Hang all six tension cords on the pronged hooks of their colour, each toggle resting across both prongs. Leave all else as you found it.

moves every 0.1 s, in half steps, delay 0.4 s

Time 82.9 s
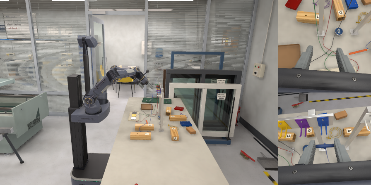C516 R536611687573568496495500400039e447569626 L513627757564575487480500402049e424586824

R531504497
R525506497
R514508497
R504510499
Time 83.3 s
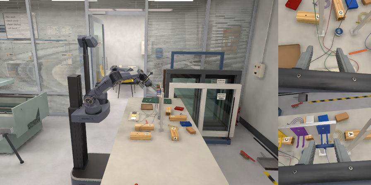C516 R545615686573568496495500400039e452573628 L513627757564575487480500402049e424586824

R499508498
R497502497
hold
hold
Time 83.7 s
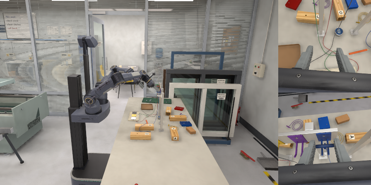C516 R549617686573568496495500400039e454575630 L513627757564575487480500402049e424586824

hold
hold
hold
hold
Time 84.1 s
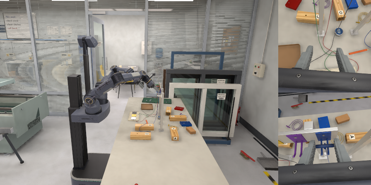C516 R549617686573568496495500400039e454576629 L513627757564575487480500402049e424586824

hold
hold
hold
hold
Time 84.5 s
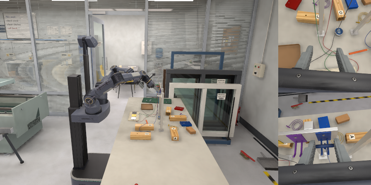C516 R549617686573568496495500400039e454575629 L513627757564575487480500402049e424586824

hold
hold
R497498499500500500510
hold
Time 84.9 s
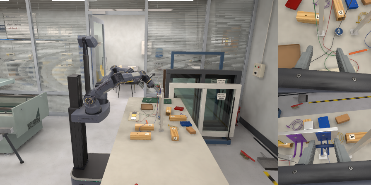C516 R549617686573568496495500400039e454575629 L513627757564575487480500402049e424586824

hold
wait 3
R491490499
R478474499
R456458501
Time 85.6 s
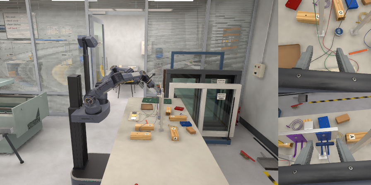C516 R549617686573568496495500400049e454575629 L513627757564575487480500402049e424586824

R430448502e463466481
R414452493
R406464477501498502500
R413488453499496504500
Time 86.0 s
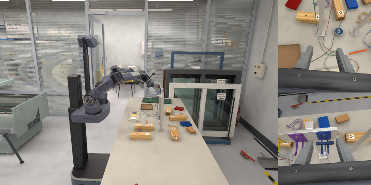C516 R546614686573568496495500400049e451572628 L513627757564575487480500402049e424586824

R433518429500494506500
R449540412500492506500
R458548409500492506500e428496437
R459550404500492506500e426500444
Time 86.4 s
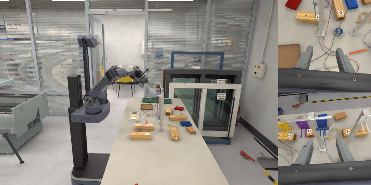C516 R528605683573568497496500400049e438563620 L513627758564575487480500402049e424586824

R460548408500492506500e426498455
R458548409500492506500e427498463
R460544413500492506500e433502469
R465540421500492506500
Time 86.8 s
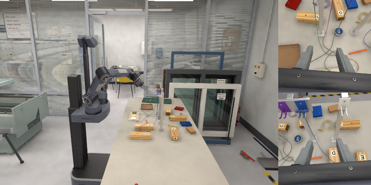C516 R518612667570571500501500400049e425561609 L513627757564575487480500402049e424586824

R474532439
R485518465499498503500
R493506486
R497500497
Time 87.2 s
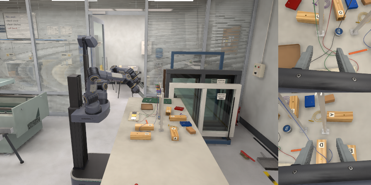C516 R510623648567574505507500400049e409561601 L513627757564575487480500402049e424586824

hold
hold
B500499500
B500495500
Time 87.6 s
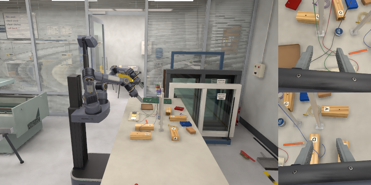C516 R507627639565575506510500400049e403562598 L513627757564575487480500402049e424586824

B499490500
B498485500
B497480500
B497475500
B496470500
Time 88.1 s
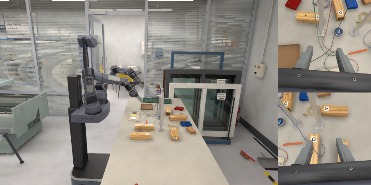C516 R507627639565576506510500400049e403562597 L513627757564575487480500402049e424586824

B495465500
B495461500
B495456500
B494451500
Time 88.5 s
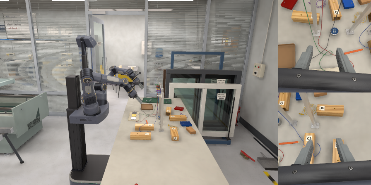C516 R505627630565576506510500400049e401562589 L511627748564575487480500402049e422586815

B493448500
B493445500
B492442500
B492438500
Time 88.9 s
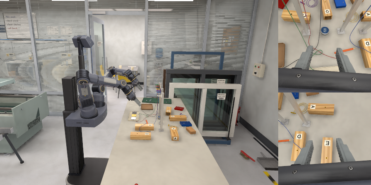C516 R502627611565576506510500400049e397562567 L508627729564575487480500402049e418586793

B492435500
B491433500
B491433500
B491428500
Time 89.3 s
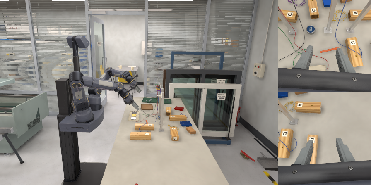C516 R498627590565576506510500400049e394562548 L504627708564575487480500402049e415586775

B491429500
B491428500
B491427500
B490426500
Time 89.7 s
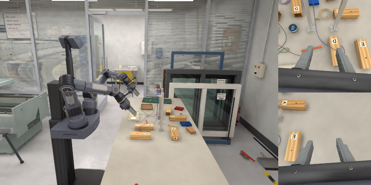C516 R492627561565576506510500400049e388562519 L498627679564575487480500402049e409586746

B490427500
B491427500
B491427500
B491429500
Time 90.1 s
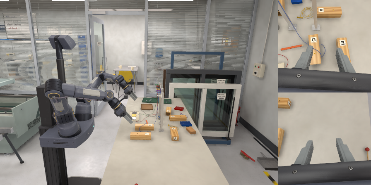C516 R486627525565576506510500400049e381562480 L492627643564575487480500402049e402586706

B491431500
B491433500
B492436500
B492437500
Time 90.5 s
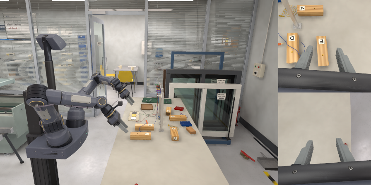C516 R480627493565576506510500400049e376562448 L486627611564575487480500402049e397586675

B492442500
B493446500
B493448500
B494451500
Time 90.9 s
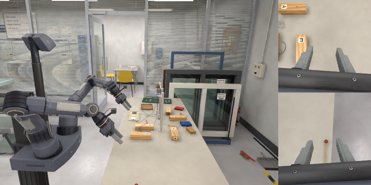C516 R475627464565576506510500400049e370562420 L481627582564575487480500402049e391586646

B494456500
B495461500
B495464500
B496470500
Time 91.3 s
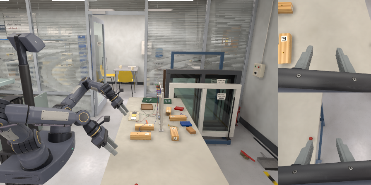C516 R471627441565576506510500400049e366562397 L476627559564575487480500402049e387586623

B497474500
B498479500
B498484500
B498490500
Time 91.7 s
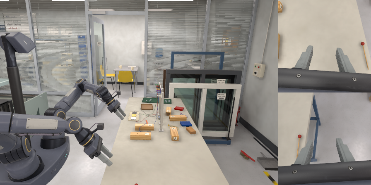C516 R467627424565576506510500400049e363562381 L473627542564575487480500402049e384586608

B499495500
B500497502
B500495507
B500491513
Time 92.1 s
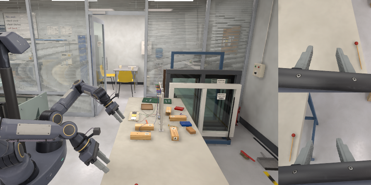C516 R466627415565576506510500400049e362562374 L472627533564575487480500402049e383586601

B500485520
B501480527
B501475534
B501471540
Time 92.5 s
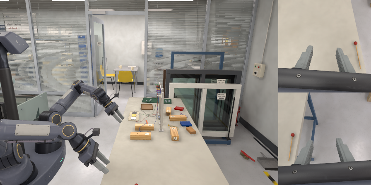C516 R466627415565576507511500401049e363562373 L471627534564575487481500402049e382586600

B501466546
B502462551
B502458557
B503454562
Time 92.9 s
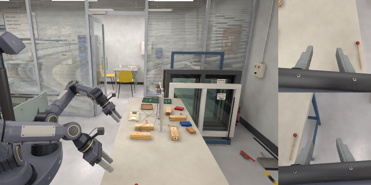C516 R471627417564576512518500402049e371562367 L467627536565575492489500401049e372586595

B503452566
B503449569
B503447572
B504443577
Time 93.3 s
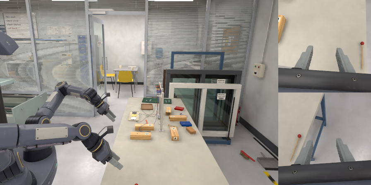C516 R480627423562576522533500406049e389562357 L457627539566575503505500400049e355586582

B504442578
B505441581
B505440583
B504440582
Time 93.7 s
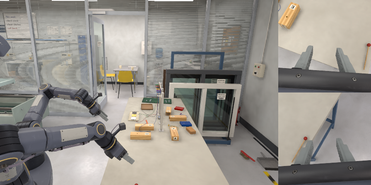C516 R490627432556576534553500415049e415562349 L443627541564575517526500403049e334586561

B505438585
B505439583
B504439582
B504440581
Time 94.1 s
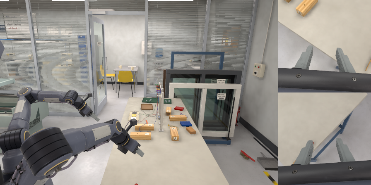C516 R499627445546576547572500430049e447562346 L427627539558575532548500412049e316586533

B504441580
B504445575
B504446574
B504448571
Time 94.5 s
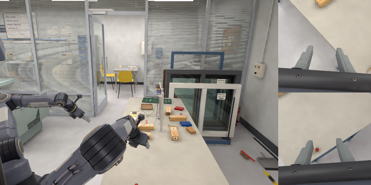C516 R505627460532576557587500451049e479562352 L412627533548575545569500428049e306586499

B503451566
B503453563
B502458557
B502462553
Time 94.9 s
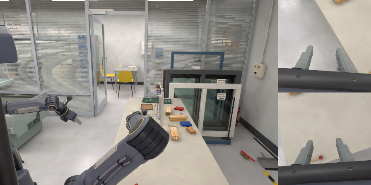C516 R507627476518576563596500473049e508562364 L399627524536575555584500446049e304586466

B501467546
B501470540
B501475534
B501479528
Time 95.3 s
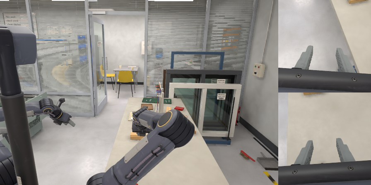C516 R506627489505576565600500492049e528562379 L390627515524575561593500463049e309586440

B500484521
B500490514
B500495508
B500497503
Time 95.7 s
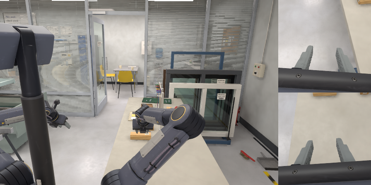C516 R503627497497576565600500506049e541562393 L385627508516575564597500476049e315586421

B500494500
B500489499
B500483500
B500477500
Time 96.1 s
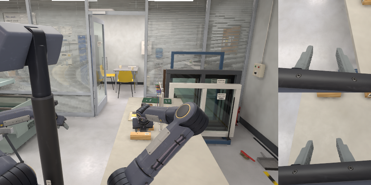C516 R502627499494576565600500509049e543562395 L384627506513575564598500480049e317586417

B500471500
B500465500
B500460501
B500455501
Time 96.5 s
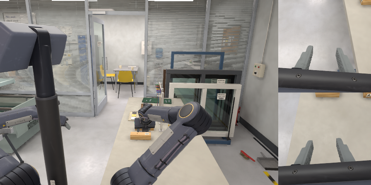C516 R506627499494576565600500509049e548562395 L388627505514575564598500480049e321586417

B500451500
B500446500
B500442501
B500438501
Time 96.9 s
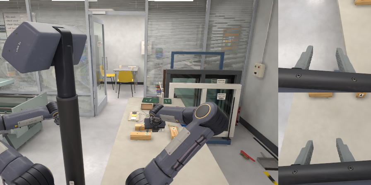C516 R521627498494576565600500509049e562562394 L403627505513575564598500480049e336586416

B500436501
B500433501
B500430501
B500430500
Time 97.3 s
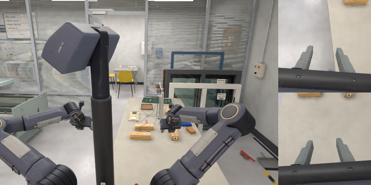C516 R544627497494576565600500510049e586562393 L426627503513575564598500480049e359586414

B500426501
B500426501
B500426501
B500428501
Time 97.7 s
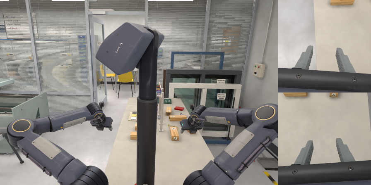C516 R577627496494576565600500510049e622562392 L459627501513575564598500480049e396586412

B500429501
B500430501
B500431501
B500432500
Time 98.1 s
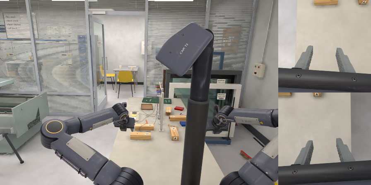C516 R605627494494576565599500510049e647562391 L487627500513575564598500481049e420586411

B500437500
B500441501
B500443501
B500447501
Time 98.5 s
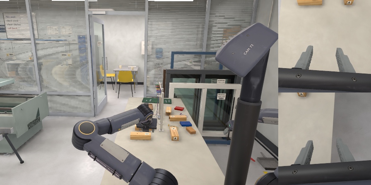C516 R635627493493576565599500510049e678562390 L517627498513575564598500481049e451586409

B500451500
B500455500
B500461501
B500467501
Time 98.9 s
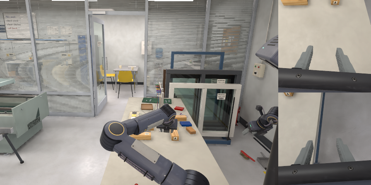C516 R662627492493576565599500511049e704562389 L544627497513575564598500481049e477586408

B500473500
B500478500
B500484500
B500490500
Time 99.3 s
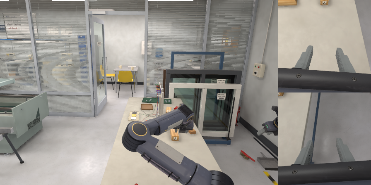C516 R682627491493576565599500511049e724562388 L564627496512575565598500481049e497586407

hold
hold
hold
hold
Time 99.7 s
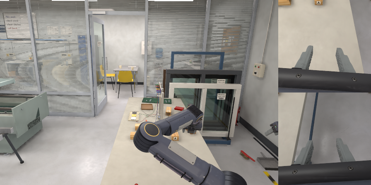C516 R693627491493576565599500511049e735562388 L574627496512575565598500481049e508586406

hold
hold
B500498503
B500494509
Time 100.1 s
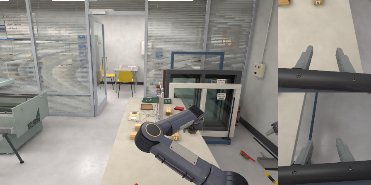C516 R692627491493576565599500511049e735562388 L574627496512575565598500481049e508586406

B500488516
B500483522
B500478529
B500474536
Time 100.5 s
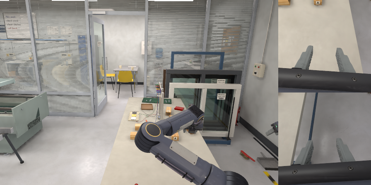C516 R692627491493576565599500511049e736562389 L574627495512575565598500482049e509586404

B501470543
B501465549
B501462553
B501458558
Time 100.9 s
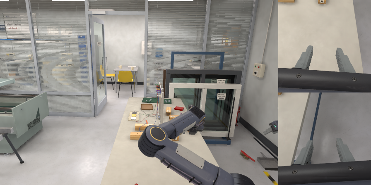C516 R691627495489576565598500518049e740562395 L572627491508575565599500488049e513586397

B502454563
B502450569
B502448572
B503445577
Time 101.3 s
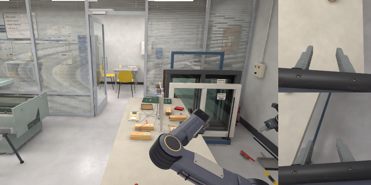C516 R684627504478576562594500534049e751562416 L568627481497575566600500505049e527586376

B503444579
B503442581
B503442580
B504440584
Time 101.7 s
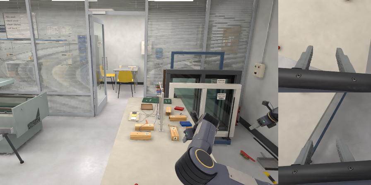C516 R675627513466576556585500553049e759562442 L566627466483575564597500526049e549586355

B504439585
B503440582
B503441581
B503442582
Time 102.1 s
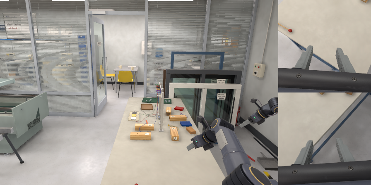C516 R663627521455576547572500570049e760562466 L567627452470575559589500546049e570586341

B503444579
B503444579
B503447574
B502448571
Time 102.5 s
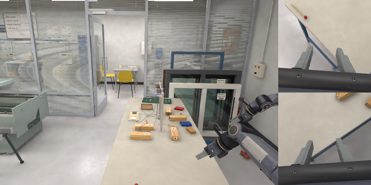C516 R648627527444576534551500586049e756562498 L573627435456575549574500567049e604586329

B502451568
B502456561
B501458558
B501463552
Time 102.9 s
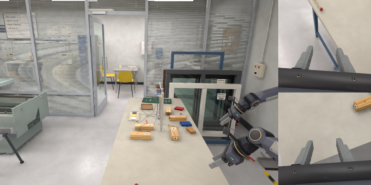C516 R630627528437576518527500596049e740562532 L582627420445575536554500584049e644586325

B501466548
B501470542
B500474535
B500479528
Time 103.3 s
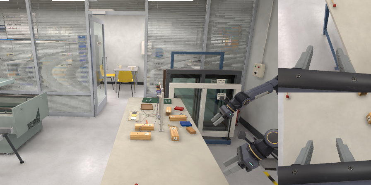C516 R620627527435576507511500599049e730562546 L590627412440575526539500592049e663586328

B500485521
B500490515
B500495508
B500497501
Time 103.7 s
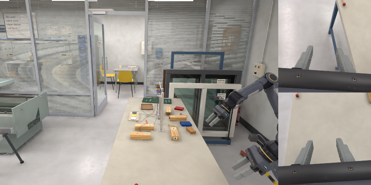C516 R611627524435576498497500600049e717562559 L598627407437575517526500597049e683586334

B501494497
B503488494
B505481490
B506475487
